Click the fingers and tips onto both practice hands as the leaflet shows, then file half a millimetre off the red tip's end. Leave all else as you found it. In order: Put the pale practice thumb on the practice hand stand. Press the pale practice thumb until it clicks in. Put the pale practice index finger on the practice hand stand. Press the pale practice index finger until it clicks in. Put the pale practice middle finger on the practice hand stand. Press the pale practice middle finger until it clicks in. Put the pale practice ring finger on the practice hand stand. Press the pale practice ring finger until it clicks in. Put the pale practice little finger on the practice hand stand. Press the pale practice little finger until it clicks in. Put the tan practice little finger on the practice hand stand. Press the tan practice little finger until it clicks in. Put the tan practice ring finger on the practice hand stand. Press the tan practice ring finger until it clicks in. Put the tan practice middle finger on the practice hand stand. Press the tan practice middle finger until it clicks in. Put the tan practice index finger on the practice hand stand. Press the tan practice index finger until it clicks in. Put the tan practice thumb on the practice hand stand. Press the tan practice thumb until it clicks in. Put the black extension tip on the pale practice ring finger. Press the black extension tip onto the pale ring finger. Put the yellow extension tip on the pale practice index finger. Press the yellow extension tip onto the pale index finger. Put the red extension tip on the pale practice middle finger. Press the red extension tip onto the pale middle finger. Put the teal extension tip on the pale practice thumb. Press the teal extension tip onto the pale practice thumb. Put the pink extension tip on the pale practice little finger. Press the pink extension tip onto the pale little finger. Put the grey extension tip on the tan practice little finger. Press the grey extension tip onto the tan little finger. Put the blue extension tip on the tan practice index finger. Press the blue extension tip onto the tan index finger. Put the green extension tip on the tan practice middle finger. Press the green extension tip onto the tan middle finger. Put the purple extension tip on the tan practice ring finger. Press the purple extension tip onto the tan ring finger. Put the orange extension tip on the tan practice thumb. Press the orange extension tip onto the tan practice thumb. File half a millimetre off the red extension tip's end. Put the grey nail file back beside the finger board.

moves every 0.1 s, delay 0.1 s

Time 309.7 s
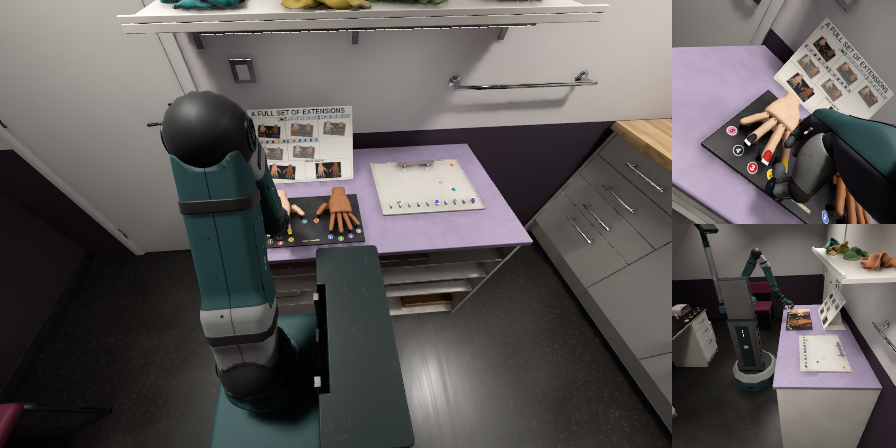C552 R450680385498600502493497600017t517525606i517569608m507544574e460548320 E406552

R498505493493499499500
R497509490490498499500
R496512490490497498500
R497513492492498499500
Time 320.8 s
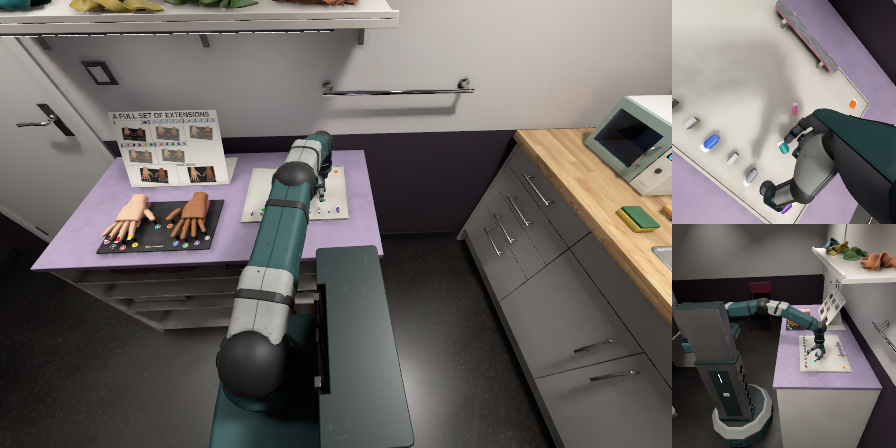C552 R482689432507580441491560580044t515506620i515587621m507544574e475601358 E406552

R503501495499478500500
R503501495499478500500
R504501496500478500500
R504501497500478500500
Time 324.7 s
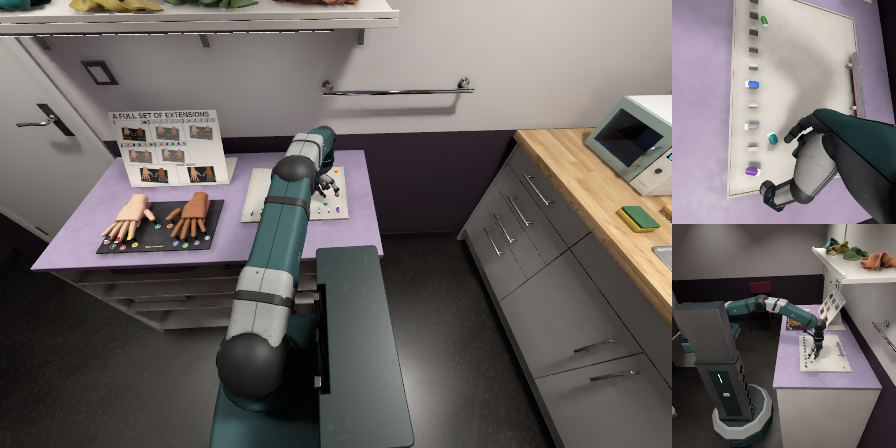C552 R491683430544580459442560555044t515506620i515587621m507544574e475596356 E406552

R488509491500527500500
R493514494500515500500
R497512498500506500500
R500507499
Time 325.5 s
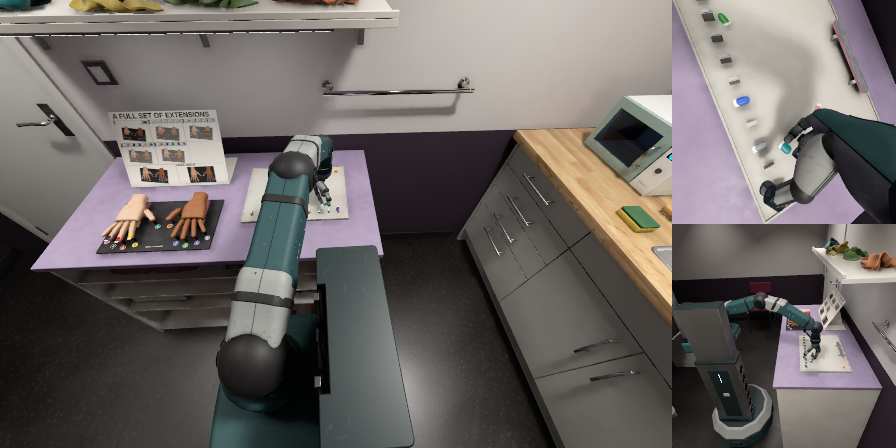C552 R486689426529580447461560570044t515506620i515587621m507544574e475593355 E406552

R504500497500480500500
R505500498500478500500
R505500498500477500500
R505500498500477500500
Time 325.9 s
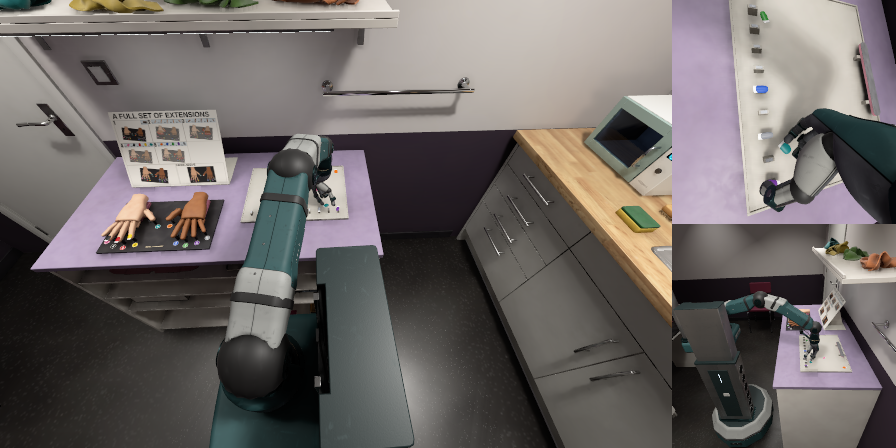C552 R489689425544580459442560555044t515506620i515587621m507544574e475591354 E406552

R505500498500477500500
R505500499500477500500i499501500
R506500500500477500500
R506500500500477500500
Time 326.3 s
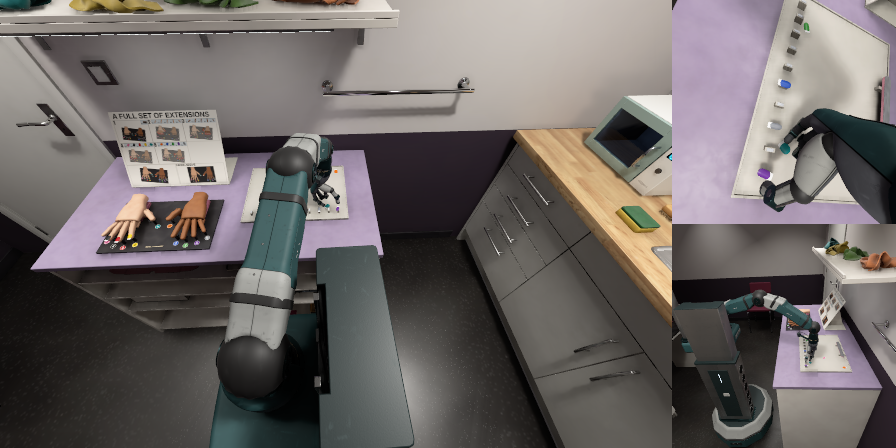C552 R492689425556580479425560529044t515506620i515587621m507544574e475588354 E406552

R505500500500478500500
R505500501500478500500
R505500502499477500500
R505500502499478500500i501501500
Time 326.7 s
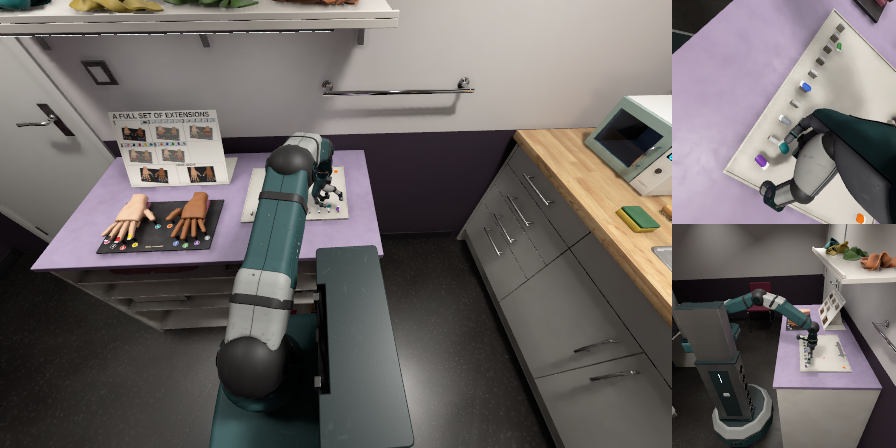C552 R494689426560580496420560505044t515506620i514587621m507544574e475587353 E406552

R504500501500484500500
R502499501500489500500
R500495501
R499490501500498500500
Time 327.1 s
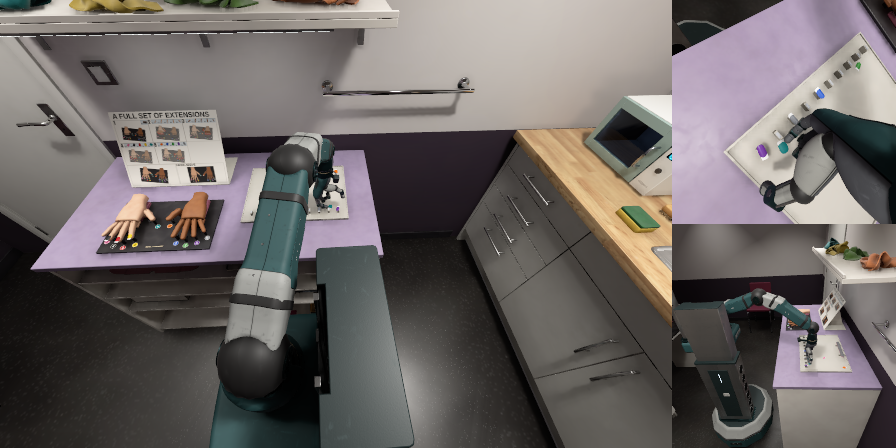C552 R495688427559580509421560487045t515506620i515588621m507544574e475587353 E406552

R499487500
R499488500i500499500
R500493500
R500497500
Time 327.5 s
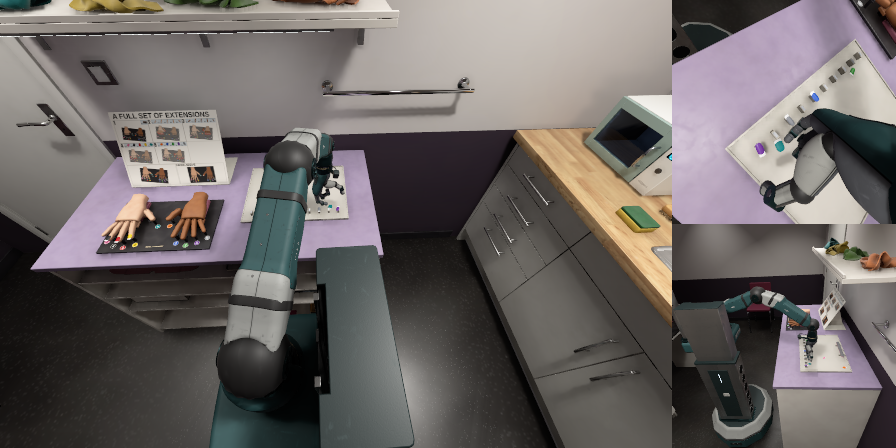C552 R495683427559580510421560487044t515506620i515587621m507544574e475584352 E406552

hold
hold
R500496500500501500500t500502497i500496494
R500492500500503500500t500504496i500497498
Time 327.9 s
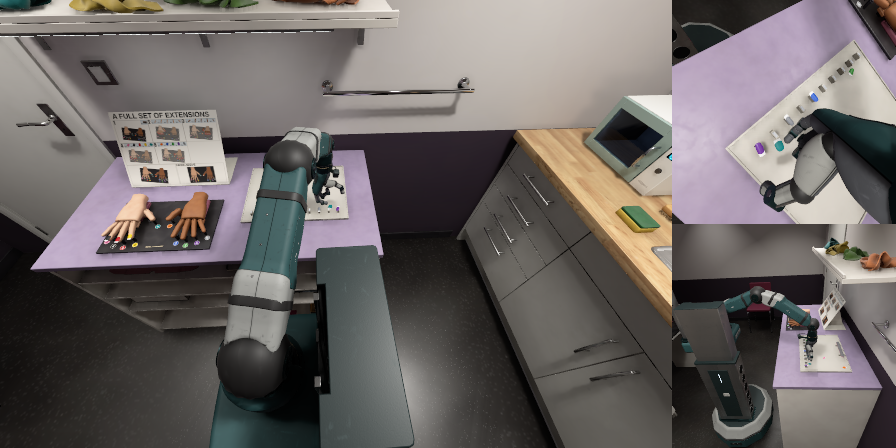C552 R495683427559580509421560487044t515507620i515587621m507544574e475584352 E406552

R502489499500510500500t500510499i500491500m500500499
R503489497500519500500t500501497i500500498m499500500
R504492496500530500500t501506500i501494498m500500499
R504496494500539500500t501514498i501487496m500500497
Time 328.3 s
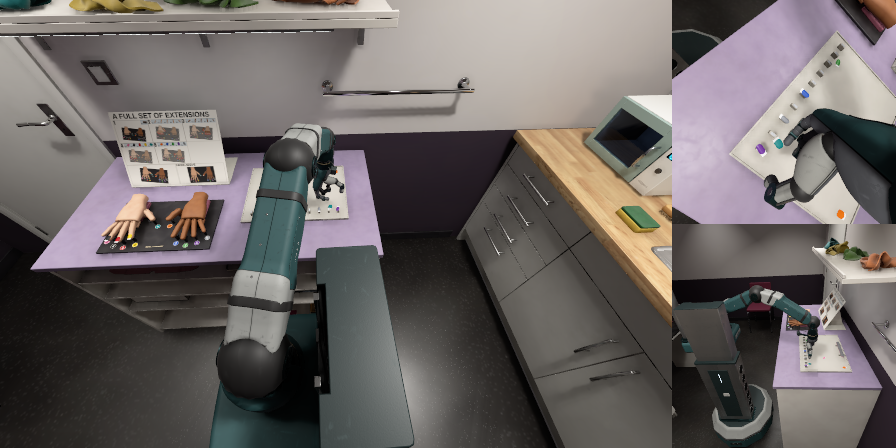C552 R496679426560580497420560503035t515513616i516581617m506544574e475582351 E406552

R503499493500543500500t500497498i500503499m500500501
R501500494500545500500t500499499i500501500m500499500
R499500495500545500500t499490498i499510499m500500502
R498500496500545500500i499505499m500500501
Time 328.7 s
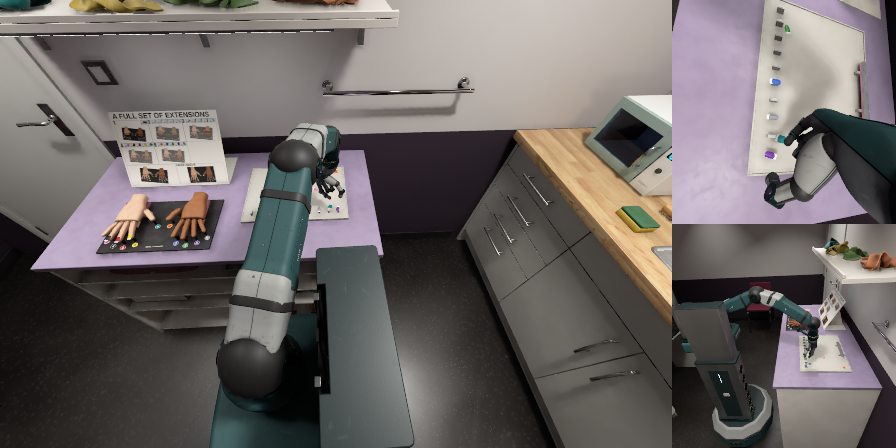C552 R496678422546580461439560551031t516515615i516578616m506544573e477583351 E406552

R497501497500545500500
R496502498500545500500
R497506499500543500500
R499509501500539500500
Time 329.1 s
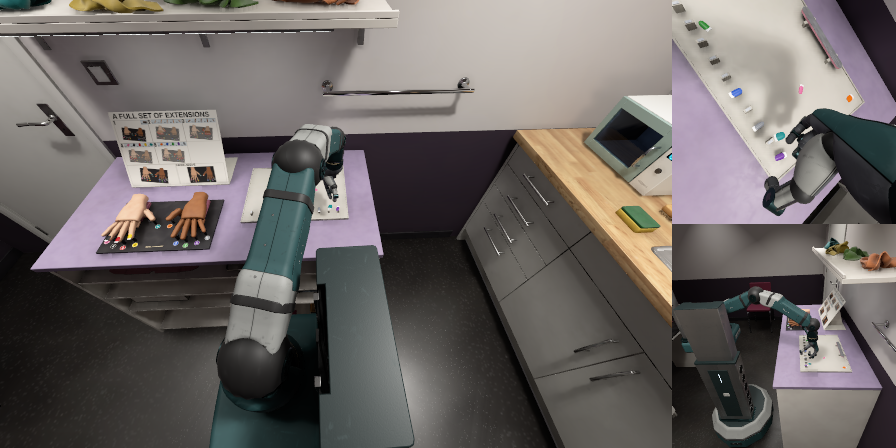C552 R493679420512580441484561578038t515510614i515583615m506544574e479583350 E406552

R500511501500530500500
R501510501501520500500
R501506501501510500500
hold
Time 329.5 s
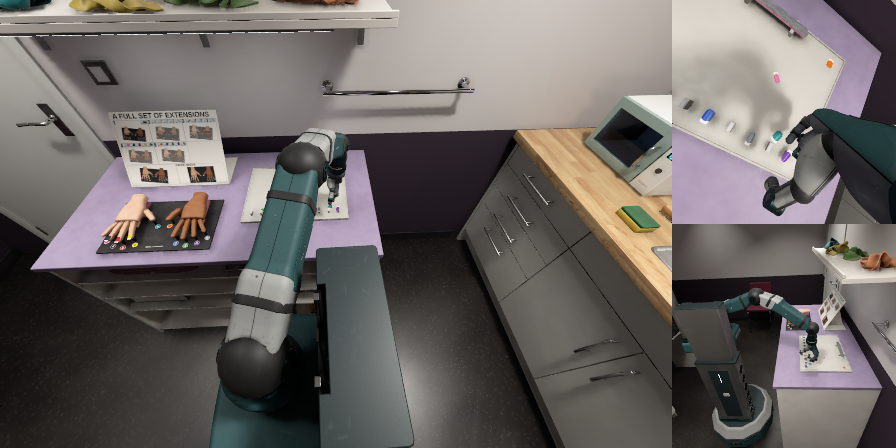C552 R493683421488580441515560578038t515510614i515583615m506544574e481584351 E406552

R500499500500500500500
hold
hold
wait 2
R492504499
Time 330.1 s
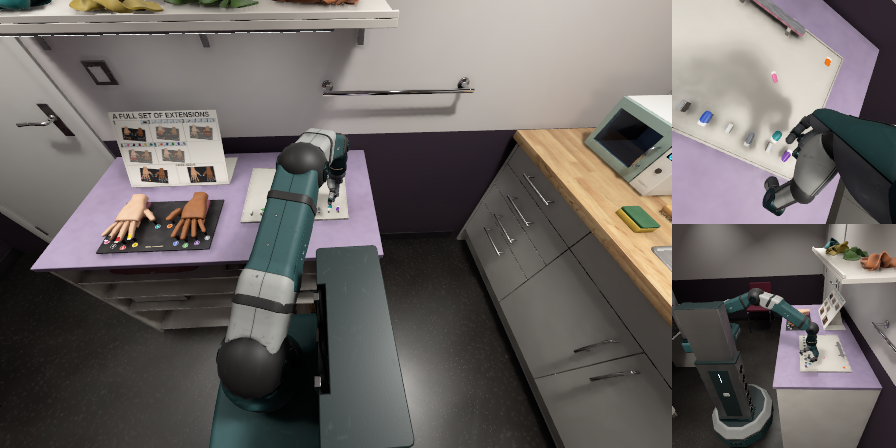C552 R493683421488580441516560578038t515510614i515583615m506544574e481584351 E406552

R486508498
R486513498
R491516498500501500500
R495514499
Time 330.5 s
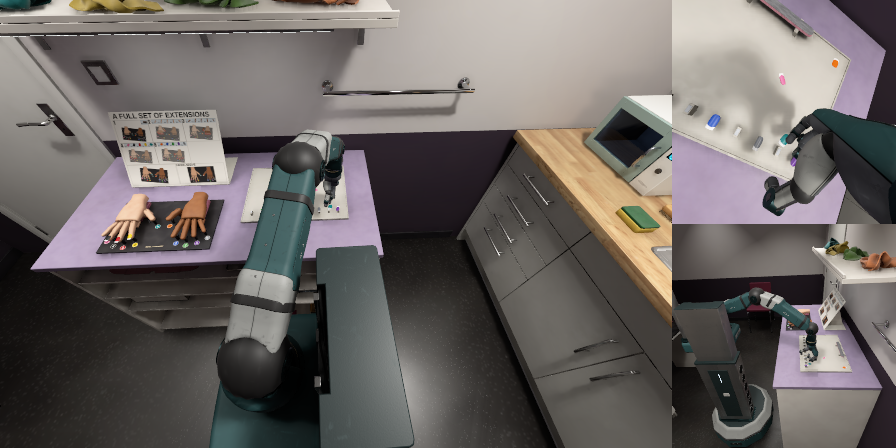C552 R488686420488580441516560578038t515510614i515583615m506544574e479585351 E406552

R498508500
R500504500
R501501499
R503500498
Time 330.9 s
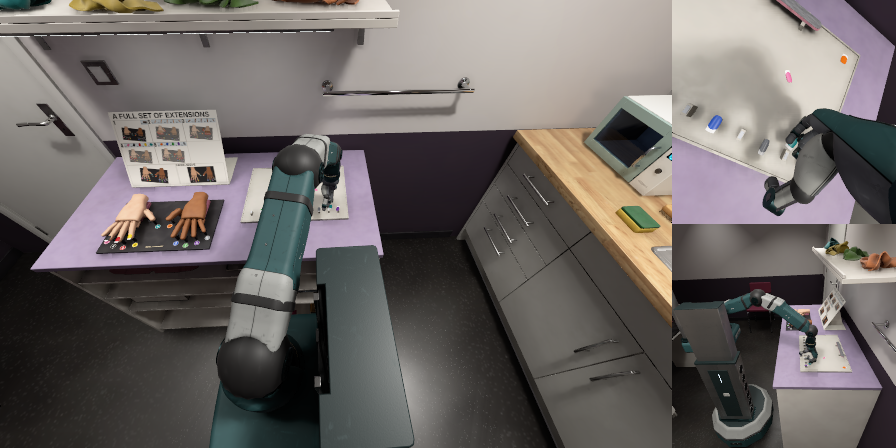C552 R487691420488580441516560578038t515510614i515583615m506544574e478587352 E406552

R506500497
R507500496
R507500496i500501501
R506500497
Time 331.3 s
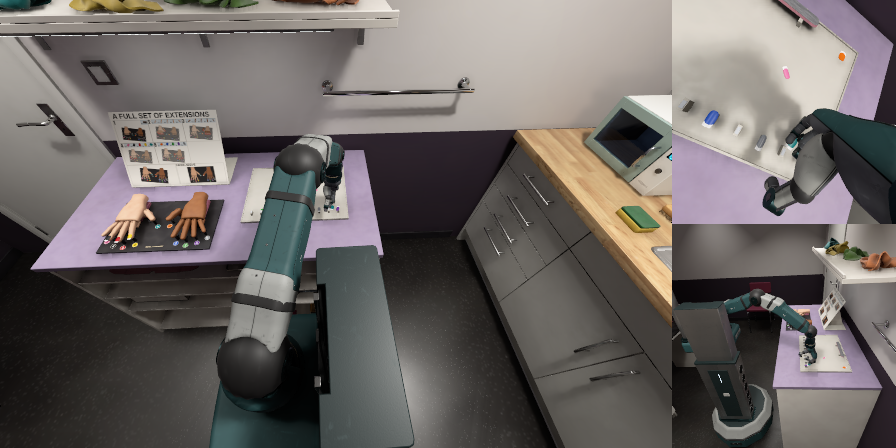C552 R489690419488580441517560578038t515510614i515583615m506544574e479586352 E406552

R505499498
R503495498i500502500
R501490499i500501500
R500487500
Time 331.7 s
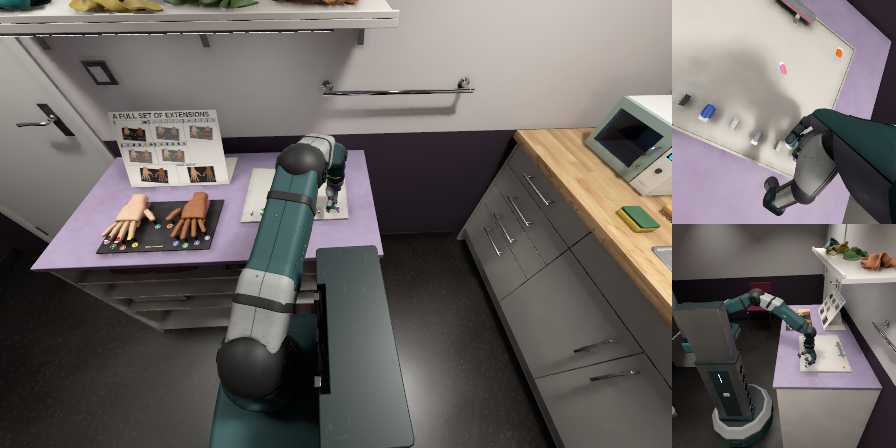C552 R491690418488580441516560578039t515510614i515584615m506544574e480585351 E406552

R500488500
R500493500
hold
hold
